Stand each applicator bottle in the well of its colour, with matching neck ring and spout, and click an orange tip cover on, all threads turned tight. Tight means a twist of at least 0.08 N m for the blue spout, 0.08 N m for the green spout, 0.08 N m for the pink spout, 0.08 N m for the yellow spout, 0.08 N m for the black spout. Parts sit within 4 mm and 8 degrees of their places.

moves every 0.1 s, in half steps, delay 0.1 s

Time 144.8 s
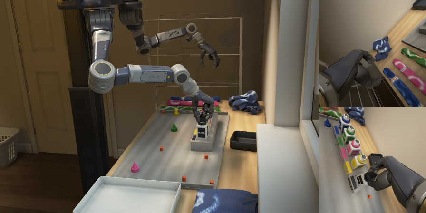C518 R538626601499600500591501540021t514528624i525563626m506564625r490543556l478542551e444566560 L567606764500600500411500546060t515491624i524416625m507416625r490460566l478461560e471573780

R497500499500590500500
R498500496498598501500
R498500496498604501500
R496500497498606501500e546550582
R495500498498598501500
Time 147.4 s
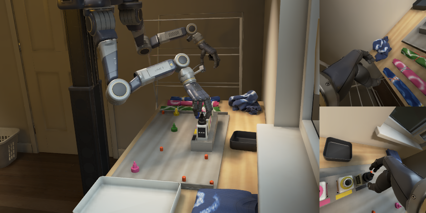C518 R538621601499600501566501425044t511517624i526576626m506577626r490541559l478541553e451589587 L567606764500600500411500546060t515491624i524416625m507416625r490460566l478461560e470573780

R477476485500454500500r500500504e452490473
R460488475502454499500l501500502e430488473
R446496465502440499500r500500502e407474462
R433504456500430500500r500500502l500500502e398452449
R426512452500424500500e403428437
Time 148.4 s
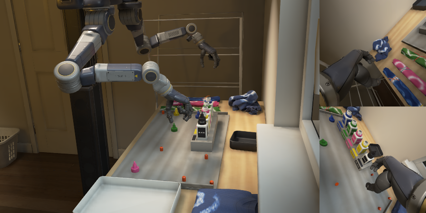C518 R511620584499600499590501543047t515516624i524578626m506578626r490540566l478539559e412564563 L567606764500600500411500546060t515491624i524416625m507416625r490460566l478461560e471573780

R433524456502424499500e503480487
R430526455502422499500e514490488
R430530455500420500500e524490485
R430532455501420502500e531486482
R429534458501420502500e536486482
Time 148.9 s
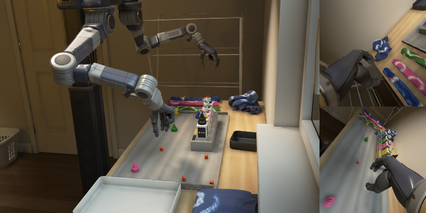C518 R493627572500600499540501592047t515516624i524578626m506578626r490540566l478539559e413557559 L567606764500600500411500546060t515491624i524416625m507416625r490460566l478461560e471573780

R431536457498422501500e536488482
R431540457498422501500e535488484
R434542459500426500500e534492487
R440544461498432501500e527504495
R454548472498448501500
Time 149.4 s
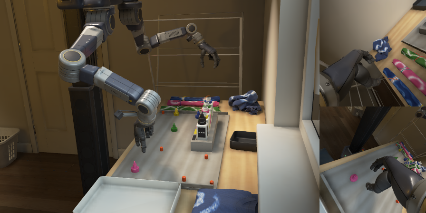C518 R474638560501600500469500595047t515516624i524578626m506578626r490540566l478539559e421554555 L567606764500600500411500546060t515491624i524416625m507416625r490460566l478461560e471573780

R476548488500474500500
R489538497498490501500
R497518499
hold
R498500501
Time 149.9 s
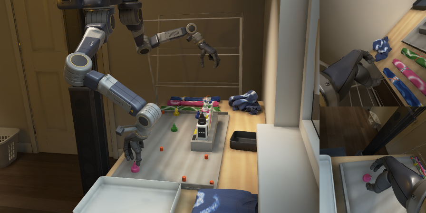C518 R468648556500600499446501584047t515516624i524578626m506578626r490540566l478539559e425557556 L567606764500600500411500546060t515491624i524416625m507416625r490460566l478461560e471573780

hold
hold
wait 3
R499498503
hold
hold
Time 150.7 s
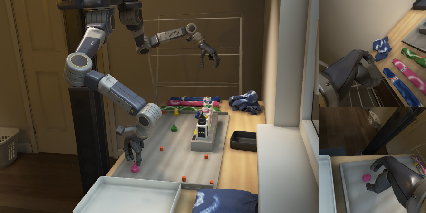C518 R468648556500600499446501584047t515516624i524578626m506578626r490540566l478539559e425558556 L567606764500600500411500546060t515491624i524416625m507416625r490460566l478461560e471573780

hold
R500516500503502501500t500505500i500494499m500494499
R501532502
R499534503i500495500m500495500
R498528501t500504500i500496500m500496500
R498520501i500496500m500495500
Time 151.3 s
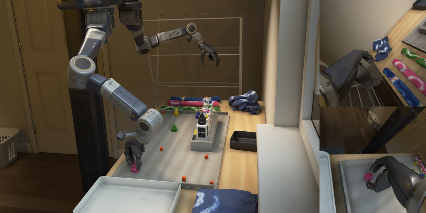C518 R468653557500600500447499585037t515520624i524572625m506572625r490540566l478539559e427561557 L567606764500600500411500546060t515491624i524416625m507416625r490460566l478461560e471573780

R497510499t500504500i500496500m500495500
Rt500504500i500496500m500495500
R498500501t500504500i500496500m500495500
Rt500499500i500496500m501500500
Rt500502500i499500500m500499500
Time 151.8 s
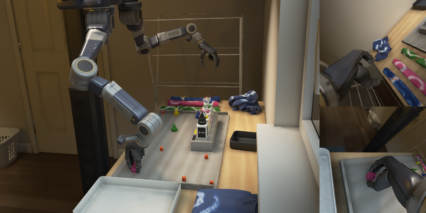C518 R468656556500600500447500585027t515524624i524566625m506566626r490540566l478539559e428562558 L567606764500600500411500546060t515491625i524416625m507416625r490460566l478461560e471573780

Rt501508499i499499500m500497499r500500499
R498496501t501514497i499497499m499494498r500500497l501500497
R498480501t501511498
R502460504500502500500t500511498i500494499m500493498r500500497
R515448517500512500500r500500497l501500498e484476490
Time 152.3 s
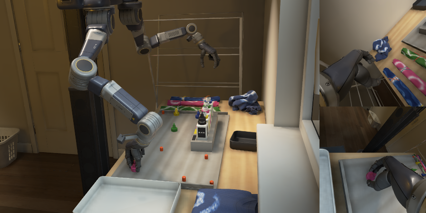C518 R468655557500600500447500585025t515526624i523566625m506566626r490540564l479539557e427562558 L567606764500600500411500546060t515491624i524416625m507416625r490460566l478461560e471573780

R531444534500524500500t500511497r500500497l500500498e485482492
R549448551500538500500t501512497r500500497l500500498e487496500
R563456567502548499500r500500497l500500498e488508506
R569462573502552499500t501514497i499494498m499492497l500501498e491514509
R570466575500554500500t501515496i499493498r500501498l500501498e492516511
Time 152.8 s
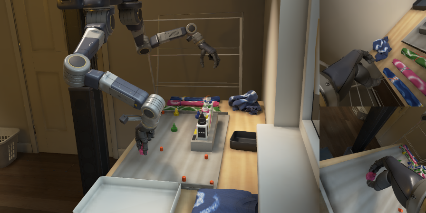C518 R479641567500600500471500596024t515526625i524565626m506565626r490540559l479540554e423559557 L567606764500600500411500546060t515491624i524416625m507416625r490460566l478461560e471573780

R570466575500554500500
R569468573500554500500m500492497l500501499
R570470575501554497500r499501499l500501499
R570470575501554497500e507518510
R570470575500554500500
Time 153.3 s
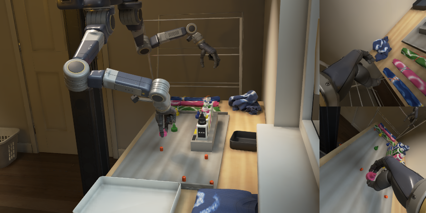C518 R499632588500600500522500598024t515526624i524565625m506565626r490541557l478541551e422564560 L567606764500600500411500546060t515491624i524416625m507416625r490460566l478461560e471573780

R570472575500554500500r500502499
R571474574499554498500
R570476575499554498500
R570476576502554499500
R570476576502554499500
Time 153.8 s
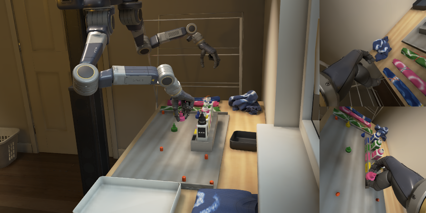C518 R517625606500600500563500578024t515526624i524565625m506565626r490543556l478541551e431569562 L567606764500600500411500546060t515491624i524416625m507416625r490460566l478461560e471573780

R572478575499556498500
R571482574497556499500
R569488573497554499500
R563494567499550498500
R545504549499538498500
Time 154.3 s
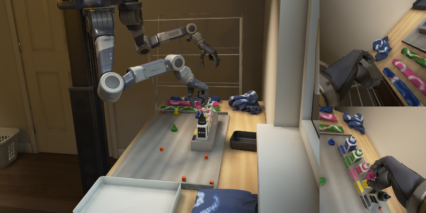C518 R539619629500600500595500532024t515526624i524565625m506565626r490543556l478541551e451581575 L567606764500600500411500546060t515491624i524416625m507416625r490460566l478461560e471573780

R525512527498524501500
R510510511
R501504502499502498500
hold
hold
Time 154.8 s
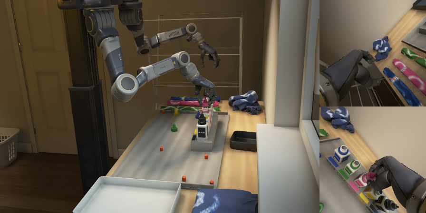C518 R546620637500600500599500513024t515526624i524565625m506565626r490543556l478541551e461584584 L567606764500600500411500546060t515491624i524416625m507416625r490460566l478461560e470573780

hold
hold
hold
R497500495
hold
hold
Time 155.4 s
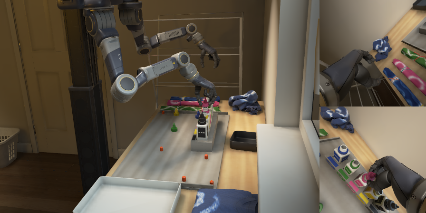C518 R546620637500600499599500513024t515526624i524565625m506565626r490543556l478541551e460584584 L567606764500600500411500546060t515491624i524416625m507416625r490460566l478461560e471573780

hold
R496502497t502522493i498489496m500488495
R498506496503500501500t502529490i498486495m499485494
R498508496t503530489i498485495
R498510496
R497510499m500486494
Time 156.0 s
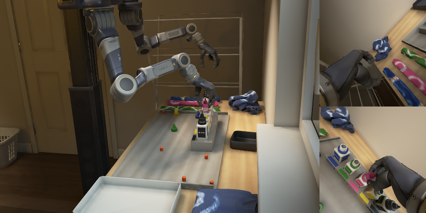C518 R546621636500600501599500513023t515527624i524564625m506564625r490543556l478541551e460585584 L567606764500600500411500546060t515491625i524416625m507416625r490460566l478461560e471573780

R497508499
R497504499500504500500e502498499
R497502499500510500500
R497502499500522500500
R496502497500536500500
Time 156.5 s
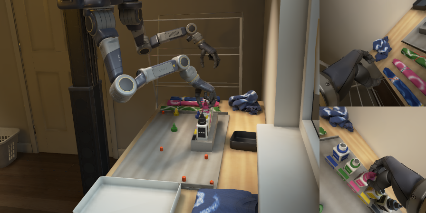C518 R546624636500600501600500509022t516527624i525564625m505564625r490543556l478541551e459585584 L567606764500600500411500546060t515491624i524416625m507416625r490460566l478461560e470573780

R497502499498560501500
R497502499498582501500e538512552
R497502499500592500500
R498502496500594500500e564492555
R498502496500596500500
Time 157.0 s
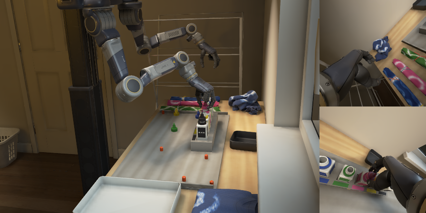C518 R546624636500600501587500451022t516527624i525564625m505564625r490543556l478541551e466589596 L567606764500600500411500546060t515491624i524416625m507416625r490460566l478461560e471573780

R496502497498590501500
R497502499498556501500
Rt501529490i497485495
R496502497500504500500
hold
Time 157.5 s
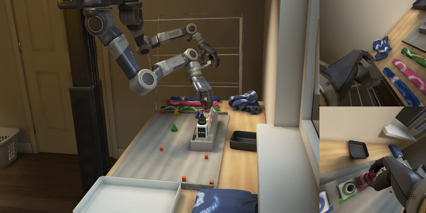C518 R546624636500600500544500410022t515527624i525564625m505564625r490543556l478541551e478586607 L567606764500600500411500546060t515491624i524416625m507416625r490460566l478461560e471573780

R496502497
hold
Re506496495
Re514486484
Re523476475
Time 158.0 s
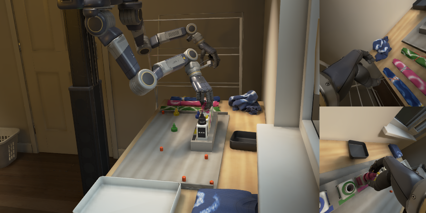C518 R546624636500600500544500410022t514527624i524564625m505564625r490543556l478541551e478585607 L567606764500600500411500546060t515491624i524416625m507416625r490460566l478461560e470573780

Re528470472
Re530468471
Re531464473
Re525466478
hold
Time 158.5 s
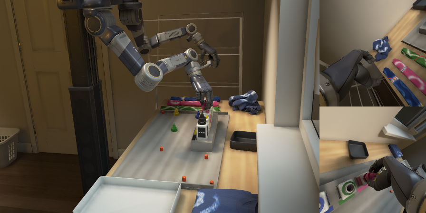C518 R546624636501600500544499410022t514527624i524564625m505564625r490543556l478541551e485578600 L567606764500600500411500546060t515491624i524416625m507416625r490460566l478461560e471573780

hold
Rt503529489
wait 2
R498502496t502518495i498491498m500491497
R498504496501498502500t500503500i500498500m500498500
Rt500499500i500501500m500501500
